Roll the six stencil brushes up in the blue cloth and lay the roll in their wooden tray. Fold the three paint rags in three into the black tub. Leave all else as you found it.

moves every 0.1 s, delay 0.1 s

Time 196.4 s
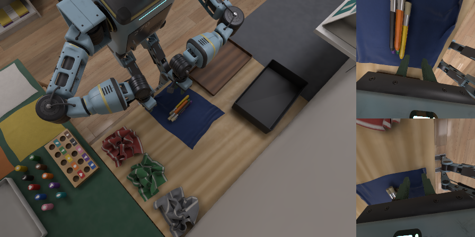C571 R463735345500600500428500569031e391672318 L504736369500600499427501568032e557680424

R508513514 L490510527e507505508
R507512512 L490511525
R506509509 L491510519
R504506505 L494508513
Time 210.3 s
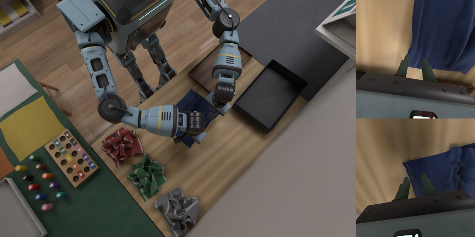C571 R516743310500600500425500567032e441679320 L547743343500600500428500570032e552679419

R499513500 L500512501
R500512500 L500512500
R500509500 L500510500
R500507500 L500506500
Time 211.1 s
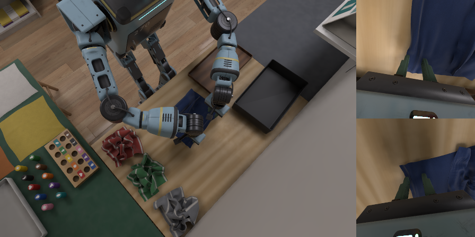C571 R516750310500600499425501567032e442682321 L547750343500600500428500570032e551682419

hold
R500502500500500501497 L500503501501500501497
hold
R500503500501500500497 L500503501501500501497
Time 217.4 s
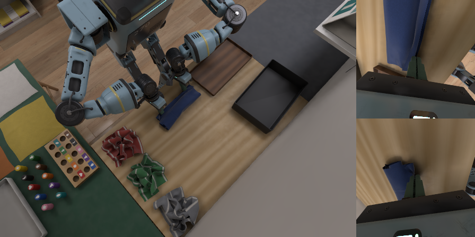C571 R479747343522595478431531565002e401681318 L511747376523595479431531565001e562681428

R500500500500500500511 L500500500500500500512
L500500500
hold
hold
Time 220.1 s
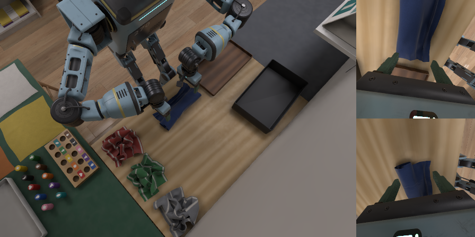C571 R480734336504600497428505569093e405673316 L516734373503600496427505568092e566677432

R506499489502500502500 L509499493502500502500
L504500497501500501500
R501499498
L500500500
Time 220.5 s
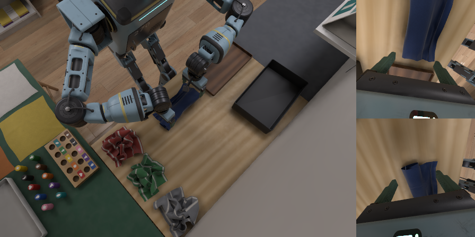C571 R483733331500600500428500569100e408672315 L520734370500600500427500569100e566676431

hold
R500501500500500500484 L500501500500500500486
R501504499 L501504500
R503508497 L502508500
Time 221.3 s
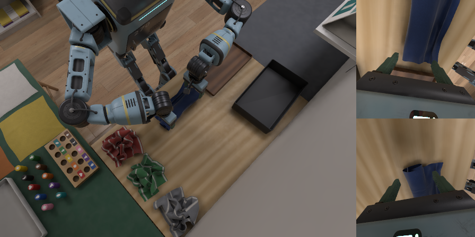C571 R485740329500600500428500569084e410675315 L522740370500600500427500569086e566679432

R500519500 L500518500
R500518500 L499518500
R500515500 L500515500
R500510499 L500510500
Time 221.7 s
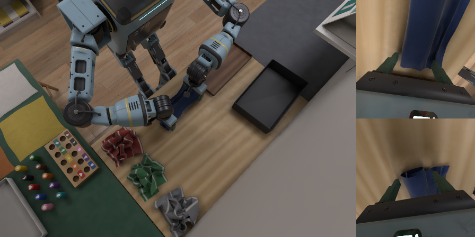C571 R485747329500600500428500569084e411678316 L522747369500600500427500569086e565683432

R500505500 L500505500
hold
hold
hold
R500500500500500500495 L500500500500500500495
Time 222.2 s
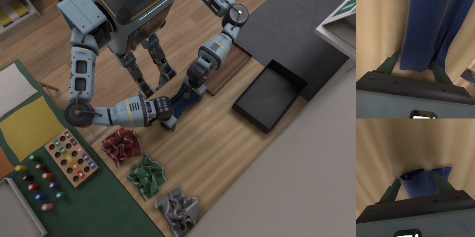C571 R485750329500600500428500569084e411680316 L522750369500600500427500569086e565685433

hold
R500500500500500500495 L500500500500500500495
hold
R500500500500500500495 L500500500500500500495
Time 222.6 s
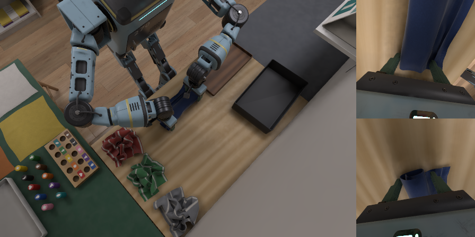C571 R485750329500600500428500569074e411680316 L522750369500600500427500569076e565685433

hold
R500500500500500500495 L500500500500500500495
hold
R500500500500500500495 L500500500500500500495
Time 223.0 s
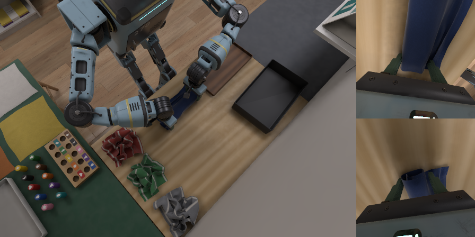C571 R485750329500600500428500569064e411680316 L522750369500600500427500569066e565685433

hold
R500500500500500500495 L500500500500500500495
hold
R500500500500500500495 L500500500500500500495
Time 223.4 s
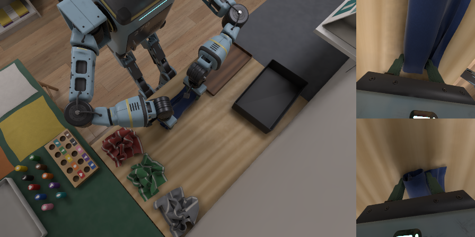C571 R485750329500600500428500569054e411680316 L522750369500600500427500569056e565685433

hold
R500500500500500500495 L500500500500500500495
hold
R500500500500500500495 L500500500500500500495
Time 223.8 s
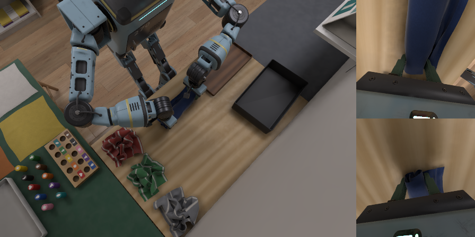C571 R485750329500600500428500569044e411680316 L522750369500600500427500569046e565685433

hold
L500500500500500500497
hold
hold
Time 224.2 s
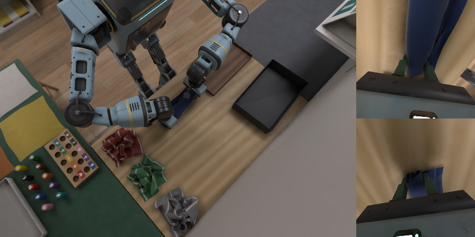C571 R485750329500600500428500569039e411680316 L522750369500600500427500569038e565685433

hold
R500500500500500500497 L500500500500500500497
hold
R500500500500500500497 L500500500500500500497
R500500500500500500497
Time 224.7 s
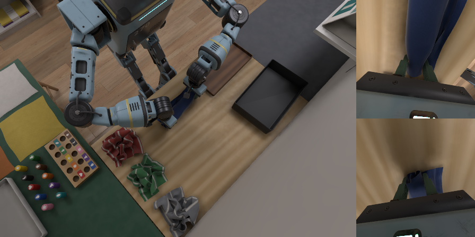C571 R485750329500600500428500569036e411680316 L522750369500600500427500569033e565685433

L500500500500500500497
R500500500500500500497
L500500500500500500497
R500500500500500500497
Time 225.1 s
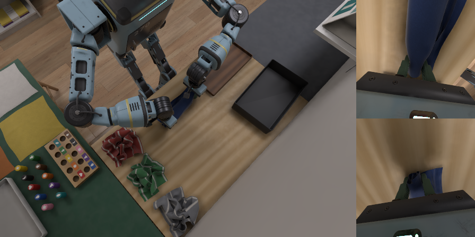C571 R485750329500600500428500569031e411680316 L522750369500600500427500569027e565685433

L500500500500500500497
R500500500500500500497
L500500500500500500497
R500500500500500500497
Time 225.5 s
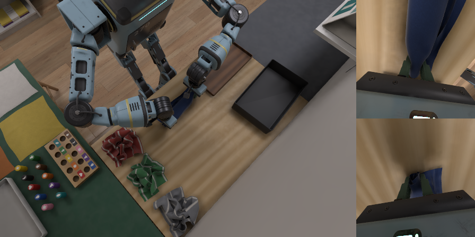C571 R485750329500600500428500569025e411680316 L522750369500600500427500569021e565685433

L500500500500500500497
R500500500500500500497
L500500500500500500497
R500500500500500500497
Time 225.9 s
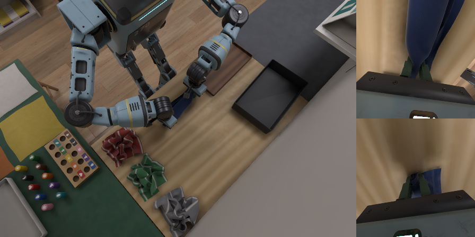C571 R485750329500600500428500569019e411680316 L522750369500600500427500569018e565685433

L500500500500500500497
R500500500500500500497
L500500500500500500497
R500500500500500500497
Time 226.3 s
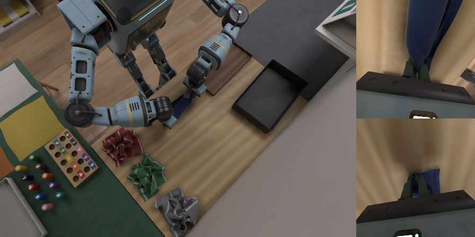C571 R485750329500600500428500569013e411680316 L522750369500600500427500569009e565685433

L500500500500500500497
R500500500500500500497
hold
R500500500500500501497
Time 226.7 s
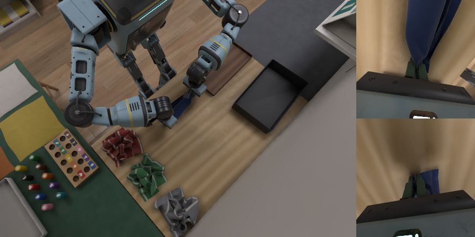C571 R485750329501600500428500569007e411680316 L522750369500600500428500569006e565685433

hold
R500501499
hold
hold
R499500500499500500506
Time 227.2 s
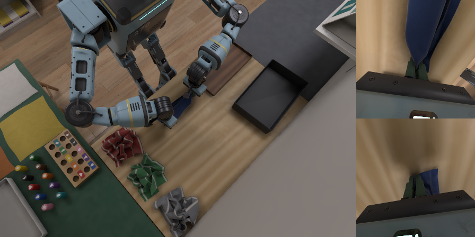C571 R485750329500600500428500569005e412680316 L522750369500600500428500569006e565685433

R499500500499500500490 L501501500500500500490
R500500500500500500500
hold
R500501499
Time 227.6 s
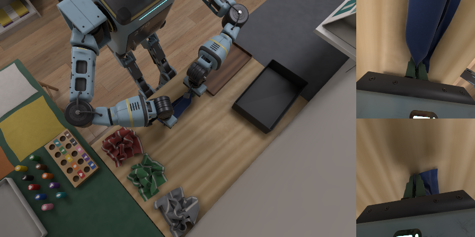C571 R485750329500600500428500569004e411680316 L522750369499600500428500569005e565685433

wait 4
R500497500 L501497500
R500494500 L501494500
R500490500 L500490500
R499488500 L500488500e502490499
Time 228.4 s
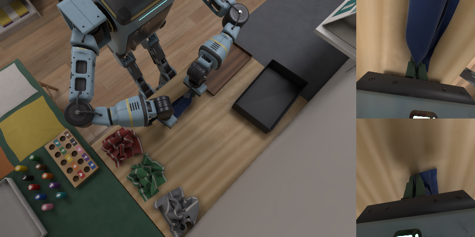C571 R485749329500600500428500569004e411679316 L522749369500600500427500569005e565684433

R499487500 L500487500
R500487500 L501487500
R500487500 L501488500
R500487500 L501488500
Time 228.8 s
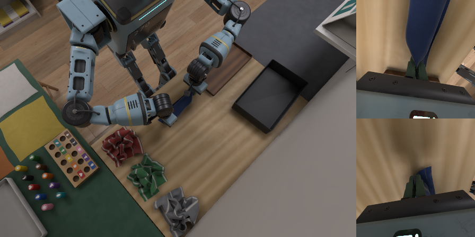C571 R485743329500600500428500569004e411677316 L522743369500600500427500569005e566681432

R500488500 L500487500
R500488500 L500487500
R499490500e499492499 L501490500
R499493500 L501494500
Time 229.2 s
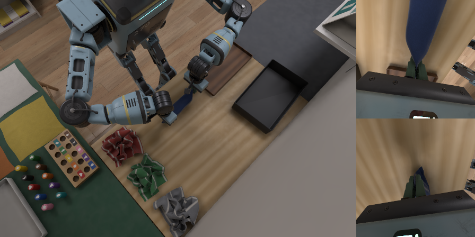C571 R485739330500600500428500569004e410675315 L522738369500600500427500569005e566678432

L500497500
R500499500
hold
hold
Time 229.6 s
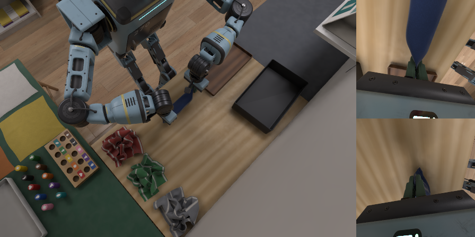C571 R485736330500600500428500569004e410673315 L522736369500600500427500569005e566677432

hold
hold
hold
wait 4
R503495503 L504495503
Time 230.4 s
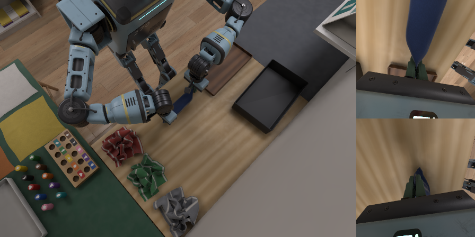C571 R485736330500600500428500569004e410673315 L522736369500600500427500569005e566677432

R507489506 L507489506
R511482509 L512482509
R513480511 L514480511
R516483514 L517483514
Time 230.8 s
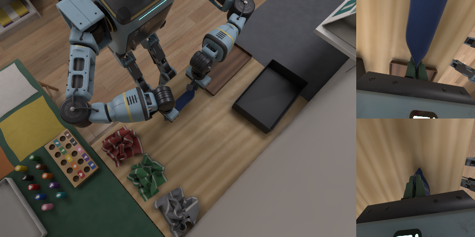C571 R487733331500600500428500569004e413672315 L524733371500600500427500569005e569675435

R518488516 L519488516
R521493518 L521493517
R521497519 L522498518
R521499519500500499500 L522499519e514495523
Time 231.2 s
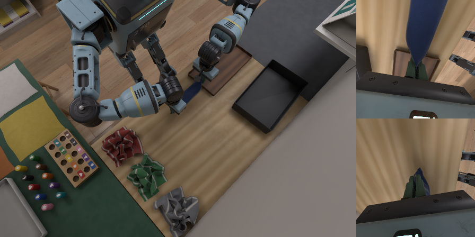C571 R496726339500600500428500569004e423671315 L533726378500600500427500569005e575672443

R522499519e526499504 L521499519
R522499519 L522499519
R522499519 L522500519
R521499519 L522500519
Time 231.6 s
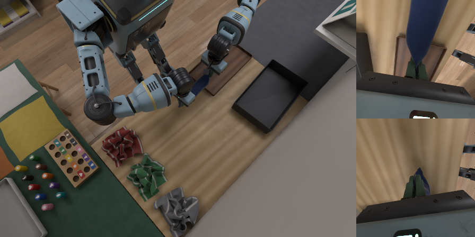C571 R504726346500600499428501569004e435671317 L541726385499600500427500569005e581671453

R521499519 L522500519
R521499519501500500500 L522499519500500499500
R522500519 L521500519
R522500519 L522500518
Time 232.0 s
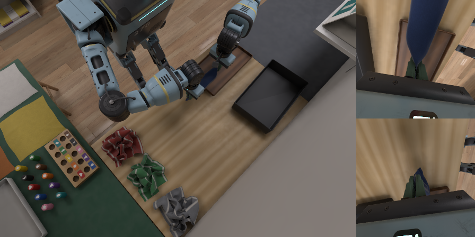C571 R515725355500600500428500569004e446671321 L552725395500600500428500569005e585671465

R521500519 L522500518e505495525
R521499519 L522499519
R521499519 L522499519
R521500519 L521500519
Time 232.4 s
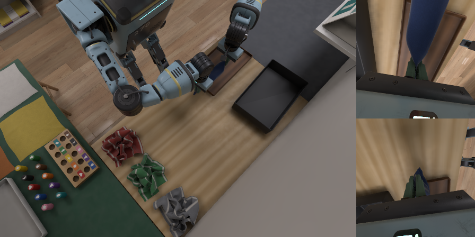C571 R524725364500600500428500569004e458672327 L562725403500600500428500569005e587669476

R521500519 L521500519
R521500519 L522500519
R521500519 L522500519
R521500519 L522501519
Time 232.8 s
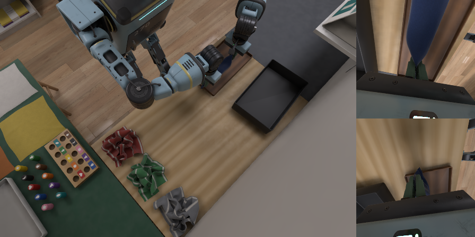C571 R534725372500600500428500569004e468672334 L571725412500600500428500569005e588669487

R521502519 L521502519
R521504519 L521505518e498497520
R520508518 L520508517e498497518
R515514515 L516513514
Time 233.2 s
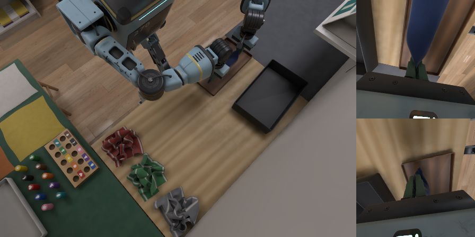C571 R542726379500600500428500569004e477672343 L580726419499600500428500569005e587668497

R509520511 L510520511
R502522508 L502522509
R495522508 L495522508
R488519513 L488519512
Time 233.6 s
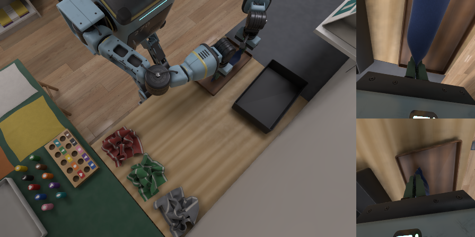C571 R548734385500600499428500569004e481676349 L585734425499600500427500569005e586670502

R484515516 L484515517
R484514517 L483514518
R485516516501500500500 L484516515
R489514511 L489514511
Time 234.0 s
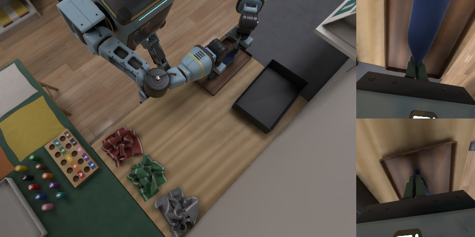C571 R542742392500600499428501569004e480681349 L579742432500600500427500569005e585673507

R493511506 L493511506
R497506503 L497506503
hold
hold
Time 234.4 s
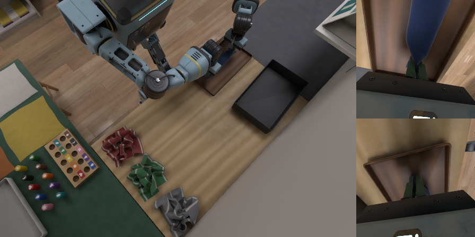C571 R539747395500600500428500569004e479684349 L576747435500600500427500569005e584674509

L500500500
hold
R499502501 L500502501
R499504501 L499504501
R499503501 L499503501
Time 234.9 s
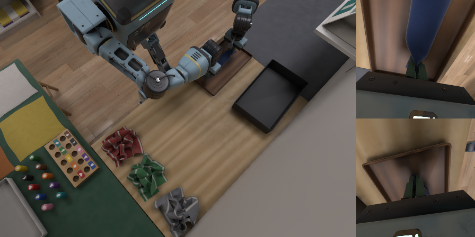C571 R538748396500600500428500569004e479684349 L576748435500600500427500569005e584675510

hold
hold
hold
R500501499500500500526 L500501500500500500525
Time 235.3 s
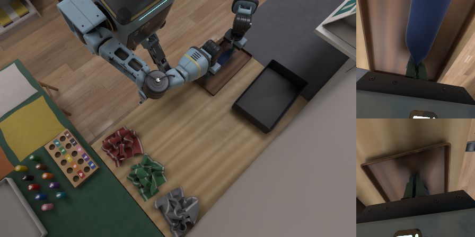C571 R538748396500600500428500569004e478685349 L575748435500600500427500569005e584675510

hold
L500500500
hold
hold
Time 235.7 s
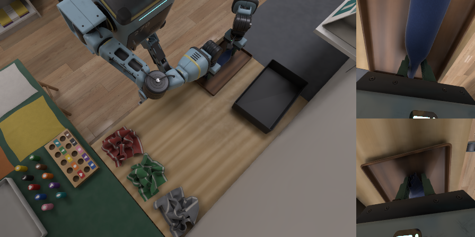C571 R538748395500600500428500569030e478685349 L575748435500600500427500569030e584675510

hold
R500500500500500500540 L500500500500500500540
hold
hold
hold
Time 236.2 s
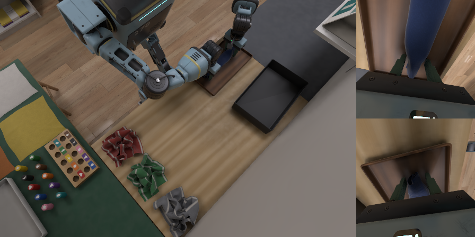C571 R538748395500600500428500569055e478685349 L575748435500600500427500569056e584675510

hold
hold
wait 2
R500494500 L500494500
R500488500 L501488500
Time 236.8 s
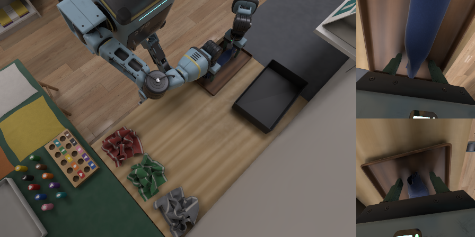C571 R538748396500600500428500569070e478685349 L575748435500600500427500569070e584675510

R499482499 L501482500
R499479499 L501479501
R500476499 L501477501e500489503
R500476500 L501476501e500489502
